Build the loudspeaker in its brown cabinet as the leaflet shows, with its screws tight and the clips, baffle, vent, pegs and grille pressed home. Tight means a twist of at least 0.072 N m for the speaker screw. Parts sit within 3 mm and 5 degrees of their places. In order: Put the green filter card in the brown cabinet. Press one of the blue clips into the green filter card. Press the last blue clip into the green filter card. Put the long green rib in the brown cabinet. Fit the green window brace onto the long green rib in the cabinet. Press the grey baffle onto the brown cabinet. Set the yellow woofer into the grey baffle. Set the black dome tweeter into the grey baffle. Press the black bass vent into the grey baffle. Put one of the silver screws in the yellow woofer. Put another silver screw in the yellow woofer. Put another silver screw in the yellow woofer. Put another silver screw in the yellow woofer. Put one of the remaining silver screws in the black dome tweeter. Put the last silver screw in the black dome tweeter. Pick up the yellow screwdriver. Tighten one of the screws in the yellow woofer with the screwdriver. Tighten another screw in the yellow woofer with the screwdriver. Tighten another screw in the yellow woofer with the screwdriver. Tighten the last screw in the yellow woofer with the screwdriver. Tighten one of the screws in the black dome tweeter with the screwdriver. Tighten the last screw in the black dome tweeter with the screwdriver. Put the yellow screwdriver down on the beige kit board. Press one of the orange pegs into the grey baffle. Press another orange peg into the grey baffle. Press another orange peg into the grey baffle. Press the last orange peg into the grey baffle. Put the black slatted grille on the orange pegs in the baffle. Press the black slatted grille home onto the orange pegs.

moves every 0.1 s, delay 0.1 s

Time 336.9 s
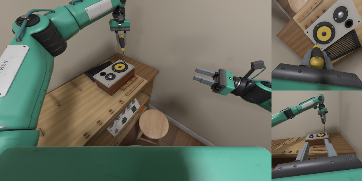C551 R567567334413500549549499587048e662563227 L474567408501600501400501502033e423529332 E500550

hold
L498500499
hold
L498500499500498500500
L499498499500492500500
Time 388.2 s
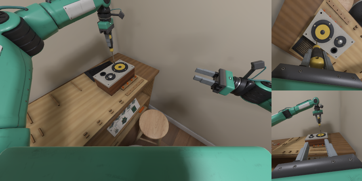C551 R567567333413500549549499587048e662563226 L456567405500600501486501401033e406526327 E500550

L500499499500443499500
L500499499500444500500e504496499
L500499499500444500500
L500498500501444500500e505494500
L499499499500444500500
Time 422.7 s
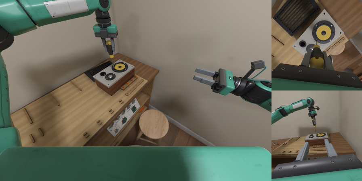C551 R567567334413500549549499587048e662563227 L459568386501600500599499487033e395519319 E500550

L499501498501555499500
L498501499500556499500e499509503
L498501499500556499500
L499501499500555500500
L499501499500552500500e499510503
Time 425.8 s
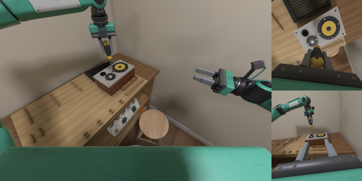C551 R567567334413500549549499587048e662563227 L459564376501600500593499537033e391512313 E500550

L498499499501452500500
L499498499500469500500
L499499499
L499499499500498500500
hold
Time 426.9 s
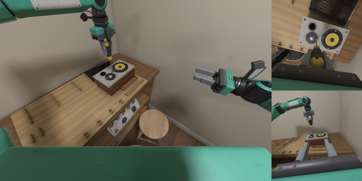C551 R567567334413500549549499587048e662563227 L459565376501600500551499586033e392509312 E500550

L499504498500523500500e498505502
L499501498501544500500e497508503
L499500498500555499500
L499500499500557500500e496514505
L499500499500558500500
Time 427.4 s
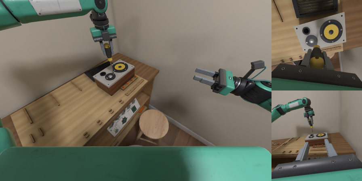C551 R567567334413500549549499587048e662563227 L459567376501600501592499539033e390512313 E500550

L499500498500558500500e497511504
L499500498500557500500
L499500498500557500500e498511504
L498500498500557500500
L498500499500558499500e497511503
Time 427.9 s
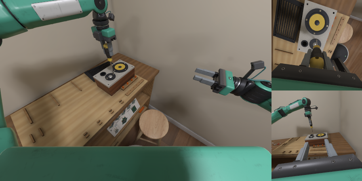C551 R567567334413500549549499587048e662563227 L459567376501600501581500441033e389518315 E500550

L498500499500558499500
L498500499500557500500
L499500499500557500500e500510504
L499500499500558500500
L499500499500558500500e500508503
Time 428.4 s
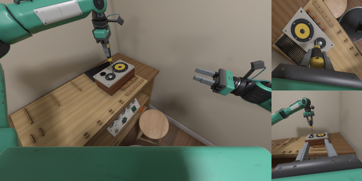C551 R567567334413500549549499587048e662563227 L458567376501600500490501401033e387524317 E500550

L498500499500558500500
L498500499500557500500e500509503
L499500499500557500500
L499500500500558500500e502506503
L499500500500558500500
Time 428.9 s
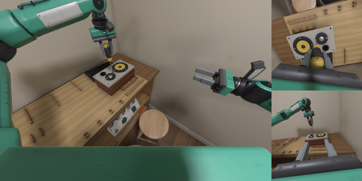C551 R567567334413500549549499587048e662563227 L458567376501600501409501459033e387528318 E500550

L499500499500557500500
L499500499501553500500e501507503
L499500499500535500500
hold
L499500499500502500500
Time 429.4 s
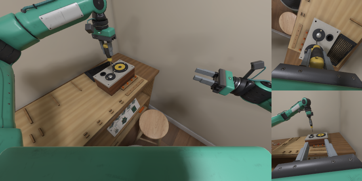C551 R567567334413500549549499587048e662563227 L458567376501600501408501539033e387531319 E500550

hold
L499500499500499500500
L499498499500493500500
L499496499500484500500
L499495499500468500500
L499497498500453500500e501492498
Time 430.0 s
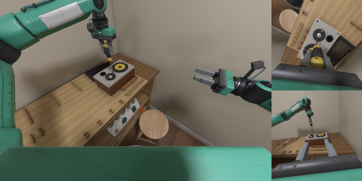C551 R567567334413500549549499587048e662563227 L458567376501600500403501524033e387531319 E500550

L499498498500446500500
L498498498500444500500e500492497
L499499498500444500500
L499499498500444500500e500492497
L500499498500444500500
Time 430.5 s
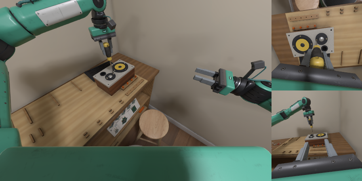C551 R567567334413500549549499587048e662563227 L458566376501600500426501433033e387527318 E500550

L499499498500443500500e502491498
L499500498500444500500
L499498499500444500500e502491498
L500499499500444500500
L500499499500443500500e503491498
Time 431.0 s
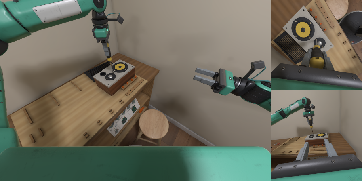C551 R567567334413500549549499587048e662563227 L458566375501600500518500402033e388523317 E500550

L500499499500443499500
L500498499500444499500e503490497
L499499499500444500500
L499499499500444500500e504489497
L499499499500444500500
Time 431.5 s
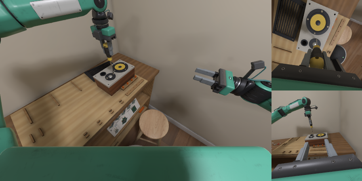C551 R567567334413500549549499587048e662563227 L459566376501600501593499464033e389518315 E500550

L499499500500444500500e504489497
L499501500500444500500
L499501500500444500500e505489497
L499501499500444500500
L499500499501443500500e505488496
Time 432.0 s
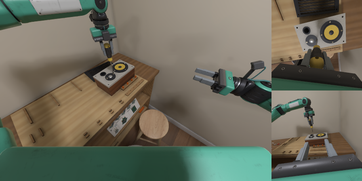C551 R567567334413500549549499587048e662563227 L459567376501600500580499560033e390512313 E500550

L498501499501443500500
L498502499500451500500e505490496
L499501500500490500500
L500501499500532500500
L499501499500554500500e496513506
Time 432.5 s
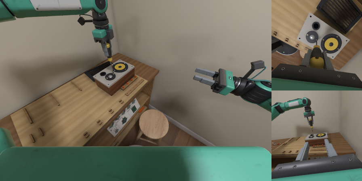C551 R567567334413500549549499587048e662563227 L459567376501600501533499594033e392507311 E500550

L499501498500558499500
L499501498500558499500e496513505
L499501498500558500500
L499501499500559500500e497513505
L499501498500559500500
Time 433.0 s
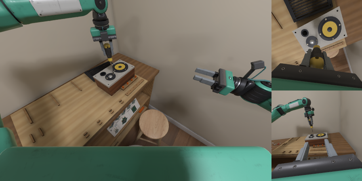C551 R567567334413500549549499587048e662563227 L459567376501600501595499531033e390513314 E500550

L498501498500559499500
L498501498500559499500e497512504
L498501499500559500500
L499501499500559500500
L498501499500559500500e498512504
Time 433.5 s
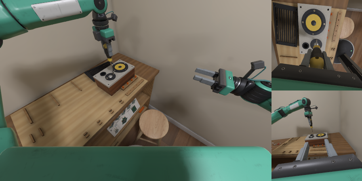C551 R567567334413500549549499587048e662563227 L459567376501600501567500426033e388519316 E500550

L498501499500559499500
L498501499500558499500e498510503
L498501499500558500500
L499501499500559500500
L499501500500559500500e500509503
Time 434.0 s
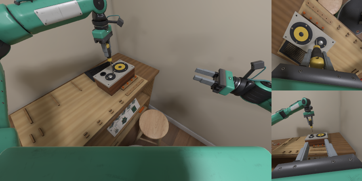C551 R567567334413500549549499587048e662563227 L458567376501600501470501404033e387524317 E500550

L498501500500559500500
L498501500500559500500
L499501500500559500500e500510503
L499501500500558500500
L499501499501558500500e500509503
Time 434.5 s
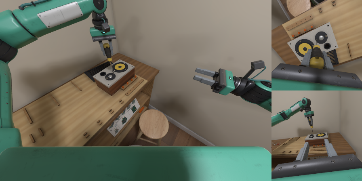C551 R567567334413500549549499587048e662563227 L458567376501600500402501478033e387529319 E500550

L499501499500555499500
L499501500500536499500
hold
L499501499500503500500
hold
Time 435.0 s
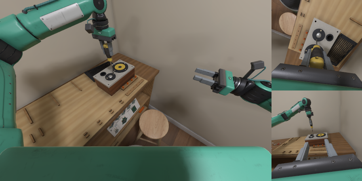C551 R567567334413500549549499587048e662563227 L458568376501600500408501539033e387532320 E500550

hold
L499498499500494499500e500496499
L498496499500484499500
L499495498500468500500
L499497498500453500500e500495498
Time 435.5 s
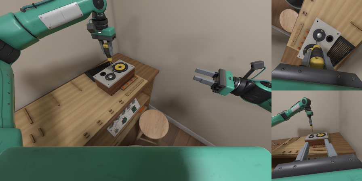C551 R567567334413500549549499587048e662563227 L458567376502600500403502524033e387531319 E500550

L499499498500446500500
L498499498500444500500e501492498
L499498498500444500500
L499498498500444500500e502491498
L500499498500444500500
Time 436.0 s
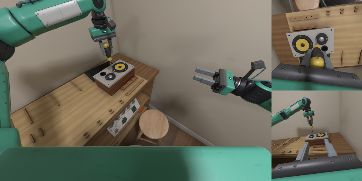C551 R567567334413500549549499587048e662563227 L458566376501600501426502433033e387527318 E500550

L500499498500444500500e502491498
L499500499500444500500
L499499499500444500500e502491498
L499499499500444499500
L500498499500443499500e503491498
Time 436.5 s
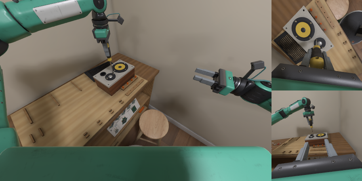C551 R567567334413500549549499587048e662563227 L458567375501600501518501402033e387523317 E500550

L500499499500443500500
L500499499500444500500e504490498
L499499499500444500500
L499498499500444499500e504489497
L499500499500444499500
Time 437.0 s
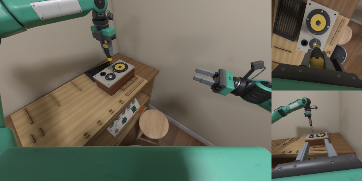C551 R567567334413500549549499587048e662563227 L459567376501600501593499464033e388518315 E500550

L499500500500444500500e505489497
L499501499500444500500
L499500500500444500500e505489497
L499501499500444499500
L499500500500444500500e505488496
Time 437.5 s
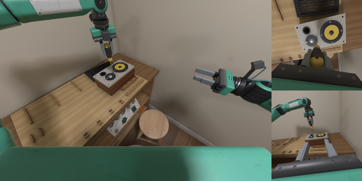C551 R567567334413500549549499587048e662563227 L459567376501600500580499560033e390512313 E500550

L499501499500443500500
L499502499500451500500
L499502499500490500500e502499500
L499501499500531500500
L499501499500553500500e496513505
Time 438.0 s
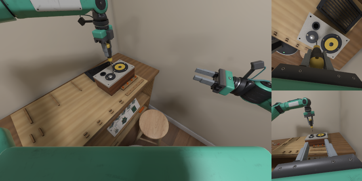C551 R567567334413500549549499587048e662563227 L459567376501600501533499594033e392507312 E500550

L499501499500558499500
L499501498500559499500e495514505
L499501498500559499500
L499501498500559500500e496513505
L499501498500559500500
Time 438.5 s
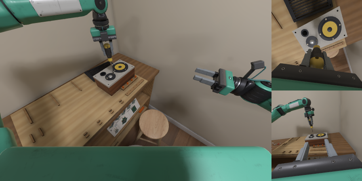C551 R567567334413500549549499587048e662563227 L459567376501600501598499521033e390514314 E500550

L499501498500559500500e497512504
L498501499500559499500
L498501499500559499500e497513504
L498501499500559499500
L498501499500559500500e499511504
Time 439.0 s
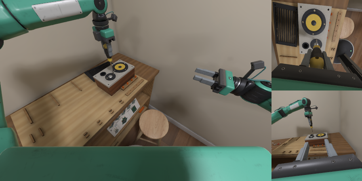C551 R567567334413500549549499587048e662563227 L459568376501600501568500426033e388520316 E500550

L498501499500559500500
L498501499500559500500e499511504
L498501499500559500500
L498501499500559499500e499510503
L498501499500559500500
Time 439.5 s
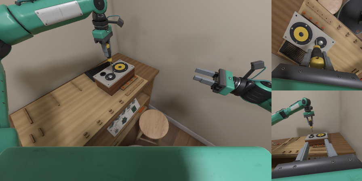C551 R567567334413500549549499587048e662563227 L458568376501600501470501405033e387525317 E500550

L499501500500559500500e500509503
L499501500500559500500
L499501500500559500500
L499501500500559500500e500510503
L499501500500559499500
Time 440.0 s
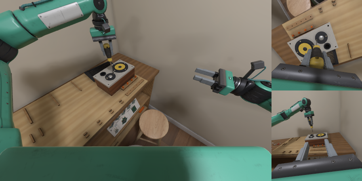C551 R567567334413500549549499587048e662563227 L458568376501600501403501478033e387529319 E500550

L499501499500555499500e500507502
L499501499500536499500
hold
hold
L499501499500501500500
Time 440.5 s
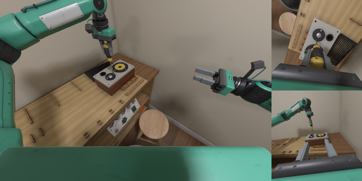C551 R567567334413500549549499587048e662563227 L458568376501600501408501538033e387531319 E500550

L499500499500500500500
L499498499500494500500
L498496499500485499500
L498495498500469499500
L498497498500454500500e501491498
L499499498500446500500
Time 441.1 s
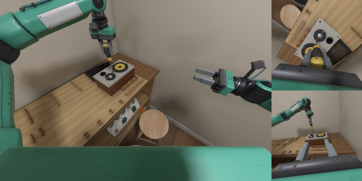C551 R567567334413500549549499587048e662563227 L458567376502600500401502516033e387531319 E500550

L500499498500444500500
L499499498500444500500e501493498
L499499499500444500500
L499498498500443500500e502491498
L499499498500443500500
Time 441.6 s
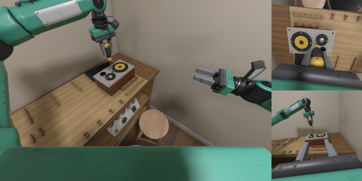C551 R567567334413500549549499587048e662563227 L458567376501600501441502419033e387526318 E500550

L500499498500444500500e502491498
L500499499500444499500
L500498499500444500500e503491498
L499499499500444500500
L499499499500444500500e504490498
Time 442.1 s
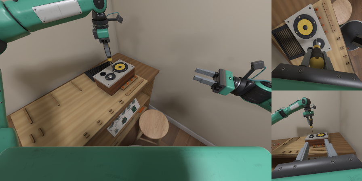C551 R567567334413500549549499587048e662563227 L459567375501600501528500404033e388522316 E500550

L499499499500444499500
L500499499500444499500e504489497
L499499499500443499500
L499499499500443500500
L499500500500444500500e505489498
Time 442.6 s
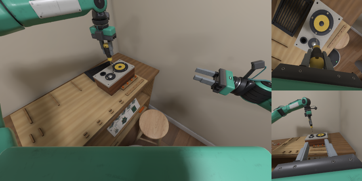C551 R567567334413500549549499587048e662563227 L459567376501600501596499474033e389516314 E500550

L499501500500444500500
L499500499500444499500e505488497
L499501499500444499500
L499500500500444500500
L499501500500444500500e507488497
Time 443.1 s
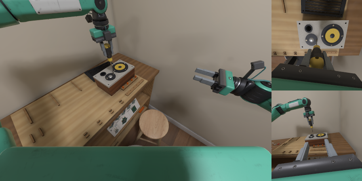C551 R567567334413500549549499587048e662563227 L459567376501600501566499575033e391511313 E500550

L499502499500451500500
L499502499501490500500
L499501499500531500500e498509504
L499501499500553499500
L499501499500558499500e495514505
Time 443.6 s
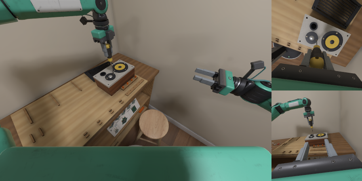C551 R567567334413500549549499587048e662563227 L459568376501600500550499587033e392509312 E500550

L499501498500559500500
L499501498501559500500e496514505
L499501498500559500500
L498501499500559499500e496513505
L498501499500560499500
